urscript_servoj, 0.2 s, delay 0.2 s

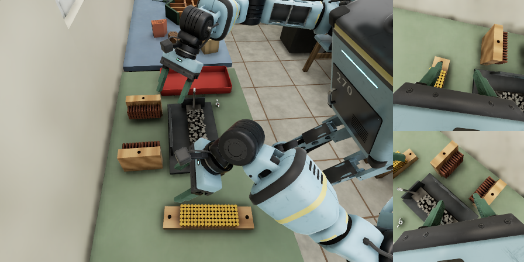R joints 120 20 -79 70 -98 68 -4, 695 -49 159, 40 36 -84, 79 -60 12, 68. L joints 103 37 -63 91 -129 81 43, 683 224 115, 57 -3 -82, -6 -100 -1, 74. Torso joints 367. Base. Camera 683 430 596, -10 -60 -80, -99 11 4
servoj([2.0920, 0.3461, -1.3875, 1.2259, -1.7148, 1.1782, -0.0730]) # right
rq_move(96) # right
servoj([1.7891, 0.6461, -1.0950, 1.5799, -2.2458, 1.4137, 0.7532]) # left
rq_move(83) # left
set_torso([0.367])
set_base([0.000, 0.000, 0.0000])

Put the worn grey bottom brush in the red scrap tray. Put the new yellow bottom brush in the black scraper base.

servoj([2.1035, 0.2972, -1.3703, 1.2239, -1.5755, 1.3213, -0.3214]) # right
rq_move(80) # right
servoj([1.7622, 0.7903, -1.0558, 1.6989, -2.1181, 1.4857, 0.7054]) # left
rq_move(64) # left
